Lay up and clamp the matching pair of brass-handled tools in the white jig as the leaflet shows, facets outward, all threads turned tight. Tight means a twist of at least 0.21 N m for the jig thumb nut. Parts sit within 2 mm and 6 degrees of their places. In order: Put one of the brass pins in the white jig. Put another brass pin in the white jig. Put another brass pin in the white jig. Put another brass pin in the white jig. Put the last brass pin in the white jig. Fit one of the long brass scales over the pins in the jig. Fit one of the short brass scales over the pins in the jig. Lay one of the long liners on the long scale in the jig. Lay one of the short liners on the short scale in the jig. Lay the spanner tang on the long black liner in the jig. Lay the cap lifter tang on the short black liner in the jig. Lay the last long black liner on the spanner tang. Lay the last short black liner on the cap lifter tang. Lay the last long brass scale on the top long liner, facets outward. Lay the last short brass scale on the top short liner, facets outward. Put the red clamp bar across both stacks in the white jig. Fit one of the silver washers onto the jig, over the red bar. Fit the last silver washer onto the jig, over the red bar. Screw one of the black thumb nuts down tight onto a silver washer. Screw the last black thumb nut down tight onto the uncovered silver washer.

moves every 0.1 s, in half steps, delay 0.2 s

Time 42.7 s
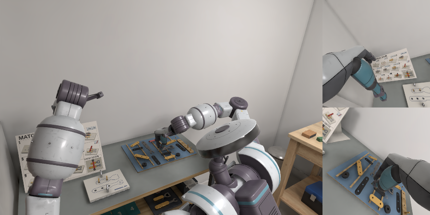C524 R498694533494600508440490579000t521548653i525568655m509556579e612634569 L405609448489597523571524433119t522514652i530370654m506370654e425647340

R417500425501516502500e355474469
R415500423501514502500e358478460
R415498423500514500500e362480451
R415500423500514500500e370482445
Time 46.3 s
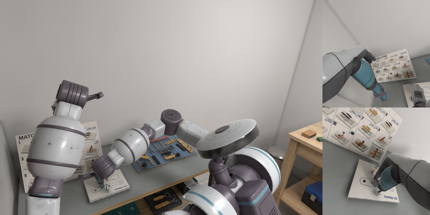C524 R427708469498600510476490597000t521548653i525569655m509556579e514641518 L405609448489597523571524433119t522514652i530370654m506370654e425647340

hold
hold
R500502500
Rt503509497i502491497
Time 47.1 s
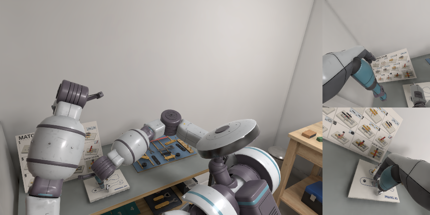C524 R427708469498600510476490597000t521547653i525569655m509556579e514641518 L405609448489597523571524433119t522514652i530370654m506370654e425647340

hold
Rt500497500i499503500
Rt500494500i499506500m500499503
Rm500497505
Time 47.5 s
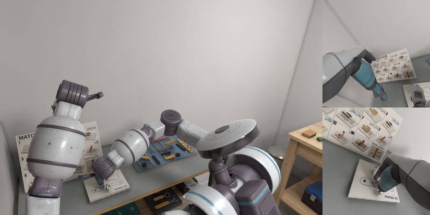C524 R427708469498600510476490597000t521545653i524571655m509556579e514641518 L405609448489597523571524433119t522514652i530370654m506370654e425647340

Rm500499509
R500496500m500501506
R500478500m500500504
R505456504m500500503
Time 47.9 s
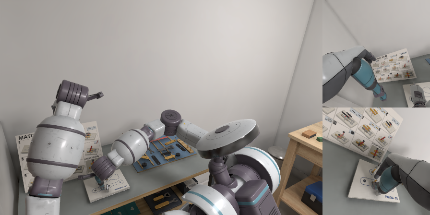C524 R427708469498600510476490597005t521540653i524576655m509554587e514641518 L405609448489597523571524433119t522514652i530370654m506370654e425647340

R521436518500494500500
R540430534500490500500m500500503e551448546
R565446553498484501500m500500503e578424562
R583470566500480500500e596436579
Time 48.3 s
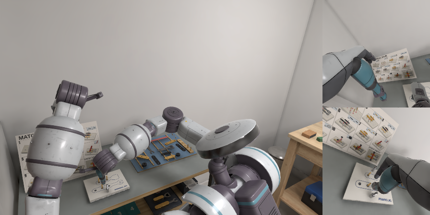C524 R431697472497599510473490596005t521540653i524577655m509554590e520634523 L405609448489597523571524433119t522514652i530370654m506370654e425647339

R591490572499478498500e602468589
R590498573499476498500e607492593
R588502574499476498500e612502590
R590502573499478498500e617504582
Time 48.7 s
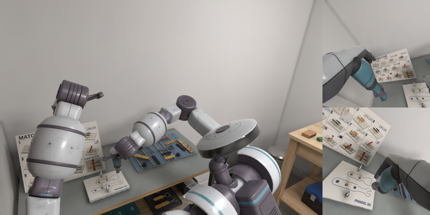C524 R449693487495599509458490590005t521540653i524577655m509554592e541625541 L405609448489597523571524433119t522514652i530370654m506370654e425647339

R590500573499478498500e625506577
R591500572500478500500e632526577
R590500573500478500500e638538571
R591502575499478498500e645536559
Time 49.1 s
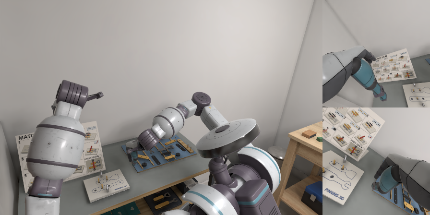C524 R468693502494599508443490581005t521540653i524577655m509554592e567627558 L405609448489597523571524433119t522514652i530370654m506370654e425647339

R589500576499478498500e653530547
R590498573500478500500e660528535
R591500572502478499500e664536526
R591500572499478498500e667538512
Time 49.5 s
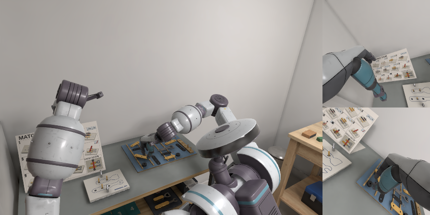C524 R487693518493599507430490571005t521540653i524577655m509554592e600635569 L405609448489597523571524433119t522514652i530370654m506370654e425647339

R590502573499478498500e668548502
R590500573500476500500e668550488
R591500575500476500500e661548473
R591500575499478498500e654544463
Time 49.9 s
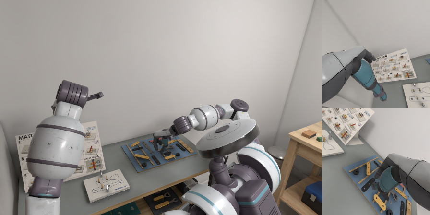C524 R506693533492599506419490558005t521540653i524577655m509554592e635644569 L405609448489597523571524433119t522514652i530370654m506370654e425647339

R590500573499478498500
R590500573500478500500
R591500575500478500500
R591502575499478498500
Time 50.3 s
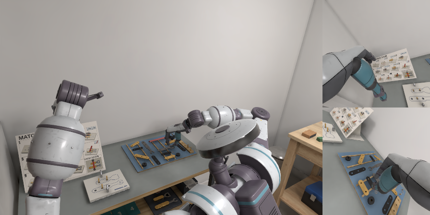C524 R525693549491599505411490544005t521540653i524577655m509554592e666654560 L405609448489597523571524433119t522514652i530370654m506370654e425647339

R590506573499478498500
R586512571500480500500
R573530558
R554544544
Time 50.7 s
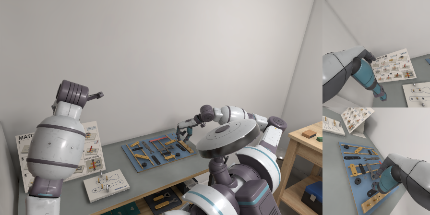C524 R543694564490599503405490529005t521540653i524577655m509554592e687663548 L405609448489597523571524433119t522514652i530370654m506370654e425647339

R528542522501500497500
R510530508
R500516500
hold
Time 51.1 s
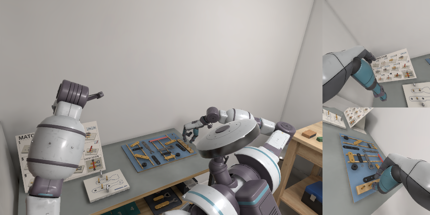C524 R551702570490600503404490528005t521540653i524577655m509554592e693666543 L405609448489597523571524433119t522514652i530370654m506370654e425647339

hold
hold
R500510500
R499522498
R500528500
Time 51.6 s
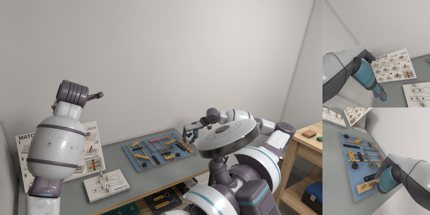C524 R551703570491600503404490528005t521540653i524577655m509554592e693666542 L405609448489597523571524433119t522514652i530370654m506370654e425647340

R500524500
R502514499
hold
R500500500
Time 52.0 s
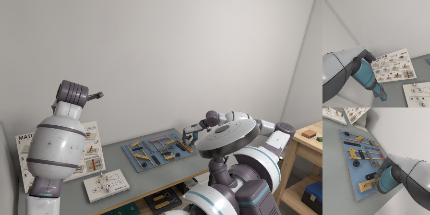C524 R551708570491600503404490528005t521540653i524577655m509554592e693667542 L405609448489597523571524433119t522514652i530370654m506370654e425647340

hold
Rt500501500i500498500
Rt500504500i500494500
hold
Rt500504500i501494500
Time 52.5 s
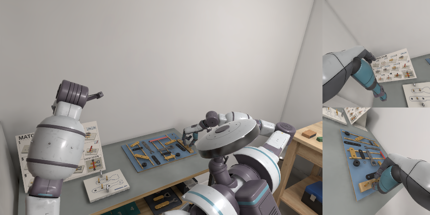C524 R551708570491600503404490528004t521540653i524575655m509554592e693667542 L405609448489597523571524433119t522514652i530370654m506370654e425647340

Rt500504500i501494500
Ri501494500
Rt500499500i500498499
Rt501504498i501493497m500500499
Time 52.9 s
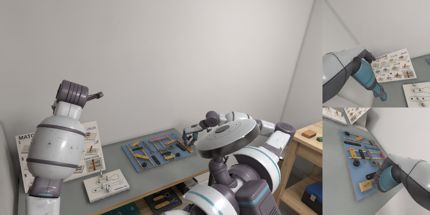C524 R551708570491600503404490528000t521545653i525569656m509554592e693667542 L405609448489597523571524433119t522514652i530370654m506370654e425647340

Rt501511497i502489496m500500496
Rt501515495i502487495
R500498500m500500496
R500484500t502513496i502487495m500500496
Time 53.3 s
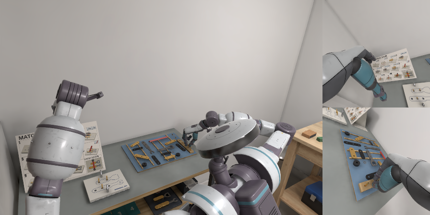C524 R551708570491600503404490528000t521545653i525566655m509554590e693667542 L405609448489597523571524433119t522514652i530370654m506370654e425647340

R497468499m500500496
R487448491m500500496
R474438478500504500500
R449446457500508500500m500500496
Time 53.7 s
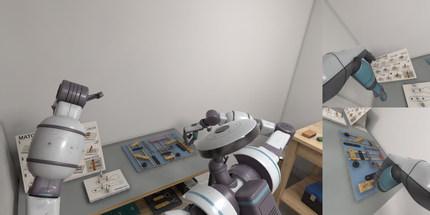C524 R550703570491600503404490528000t521546653i525566655m509554585e692666543 L405609448489597523571524433119t522514652i530370654m506370654e425647340

R426464440500512500500e437466550 Le501500502
R413482430500516500500e421456555
R410492427500516500500m500501498
R412500426500516500500
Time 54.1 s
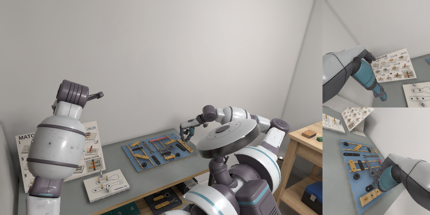C524 R539694560491600503407490534000t521546653i525566655m509554581e680659553 L405609448489597523571524433119t522514652i530370654m506370654e425647340

R413500427501516502500
R412500428499516503500e379456549
R410500427498516501500e367454545
R410500427500514500500e360454537
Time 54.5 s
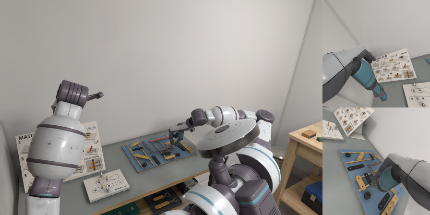C524 R520693545492600505411490545000t521546653i525566655m509555579e657651564 L405609448489597523571524433119t522514652i530370654m506370654e425647340

R412500426501514502500e354458527
R413500427501516502500e350458518
R413498427500516500500e343462508
R413500427500516500500e343462496
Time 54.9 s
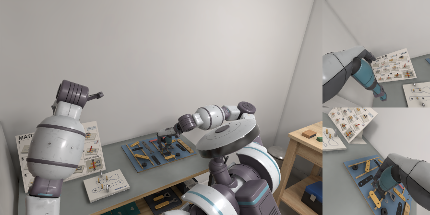C524 R502693529492600506417490555000t521546653i525566655m509555579e626641570 L405609448489597523571524433119t522514652i530370654m506370654e425647340

R412500426500516500500e347464486
R412500428500516500500e349468475
R413500427500514500500e354472465
R413500427501514502500e359476457 Le505496492
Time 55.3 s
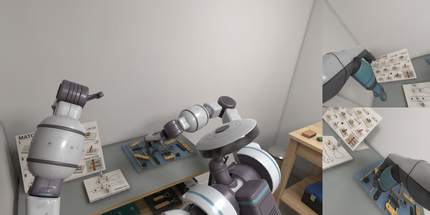C524 R484693514493600506424491565000t521546653i525566655m509555579e593634568 L405609448489597523571524433119t522514652i530370654m506370654e425647340

R413500427501516502500e363480450
R413498427501516502500e368484442
R413500427500516500500t503513496e375486435
R413500427500516500500e382492431
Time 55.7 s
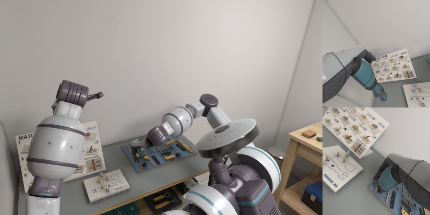C524 R465693499494600507432490573000t521546653i525566655m509555579e564630557 L405609448489597523571524433119t522514652i530370654m506370654e426646339

R412500428501514502500e388496425
R414508429501512502500e397502424
R419518433501512502500e405512425
R439538449e429522445
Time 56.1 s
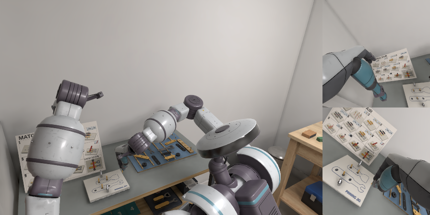C524 R447694483495600508441491580000t521546653i525566655m509555579e539629541 L405609448489597523571524433119t522514652i530370654m506370654e425646339

R461550468e456526469
R482544487e478524488
R496526498e492516498
R503510501e501502502
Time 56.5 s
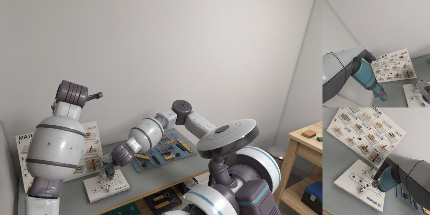C524 R435702473495600509444490583000t521546653i525566655m509555579e528633533 L405609448489597523571524433119t522514652i530370654m506370654e425646339

Re502502503
R500500500
hold
hold
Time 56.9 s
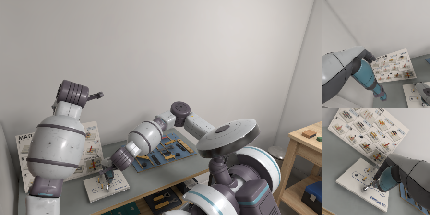C524 R435704473494599509444490582000t521546653i525566655m509555579e528634533 L405609448489597523571524433119t522514652i530370654m506370654e426646339

hold
R500504500
R501506502
R501508502
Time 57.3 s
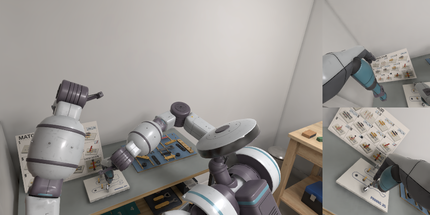C524 R435704474494599509444490582000t521546653i525566655m509555579e528635533 L405609448489597523571524433119t522514652i530370654m506370654e425646339

hold
R500504500
R500504500
R500506500
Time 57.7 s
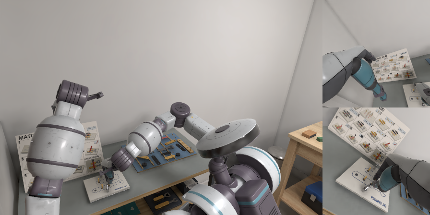C524 R435705474494599509444490582000t521546653i525566655m509555579e528635533 L405609448489597523571524433119t522514652i530370654m506370654e425646339

R500506500
R500506500
R500506500
R500508500
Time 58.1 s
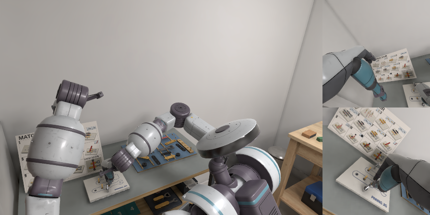C524 R435706474494599509444490582000t521546653i525566655m509555579e528636533 L405609448489597523571524433119t522514652i530370654m506370654e426646339

R500510500
R500508500
R499506498e499498498
Re499498498
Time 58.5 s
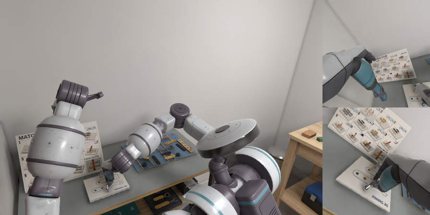C524 R435708474494599509444490582000t521546653i525566655m509555579e527637534 L405609448489597523571524433119t522514652i530370654m506370654e426646339

R500502500
hold
hold
Rt503510497i502491497
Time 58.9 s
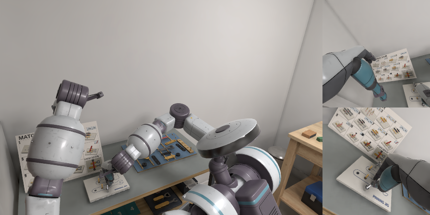C524 R435708474494599509444490582000t521546653i525567655m509555579e527637533 L405609448489597523571524433119t522514652i530370654m506370654e426646339

Rt501503499i501497499
Rt500499500i500501500
hold
Rt500499500
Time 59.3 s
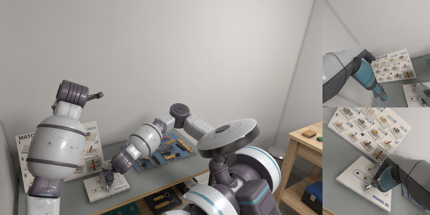C524 R435708474494599509444490582000t522546653i525568655m509555579e527637533 L405609448489597523571524433119t522514652i530370654m506370654e426646339

Rt500499500i500501500
Rt500497500i499503500
Rt500494500i499508499m500499504
Ri499507500
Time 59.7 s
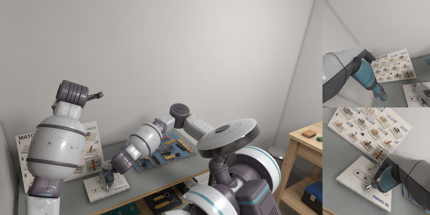C524 R435709474494599509444490582000t521543653i525569655m509555579e527637533 L405609448489597523571524433119t522514652i530370654m506370654e426646339

Rt500498500m500499509
R500496500m500500506
R500480500
R504460502m500500503e510476501
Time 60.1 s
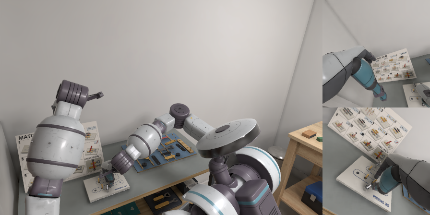C524 R435709474494599509444490582006t521539653i524576655m509554587e527637533 L405609448489597523571524433119t522514652i530370654m506370654e426646339

R518438513500496500500e527464513
R535428525500490500500m499500503e552458533
R557442544500484500500m499500503e577468558
R577468558499480498500e595488575
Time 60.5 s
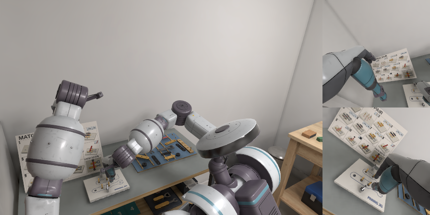C524 R438697476494599509442490580006t521539653i524576655m509554590e533630537 L405609448489597523571524433119t522514652i530370654m506370654e426646339

R587486565499478498500e612496583
R588498567499476498500e619504578
R589500564500478500500e623512573
R589500564500478500500e629518567
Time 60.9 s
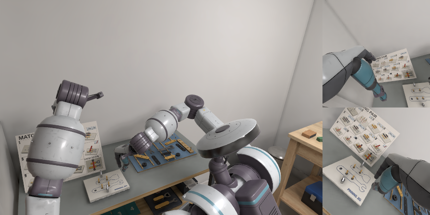C524 R455693489493599507429490570006t521539653i524576655m508554593e555629552 L405609448489597523571524433119t522514652i530370654m506370654e426646339

R589500564499478498500e637520562
R590502566499478498500e640528553
R589502564499476498500e646528542
R587502565499476498500e653534535
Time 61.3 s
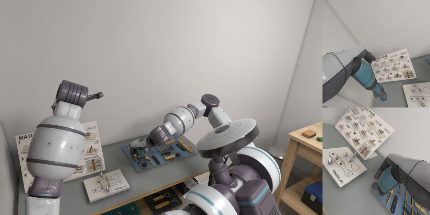C524 R474693502491599506419489558006t521539653i524576655m508554593e584633565 L405609448489597523571524433119t522514652i530370654m506370654e426646339

R588500567499478498500e657532523
R590500566499478498500e657538511
R589498564500478500500e656538500
R589500564500478500500e657542490
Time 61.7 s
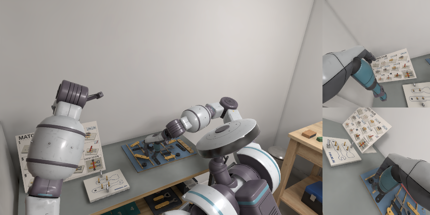C524 R493693516491599505410490543006t521539653i524576655m508554593e617640571 L405609448489597523571524433119t522514652i530370654m506370654e425646339

R587500565499478498500e651542480
R587502565499476498500e644546470
R587500565499476498500e639542461
R590502566499478498500e629540453
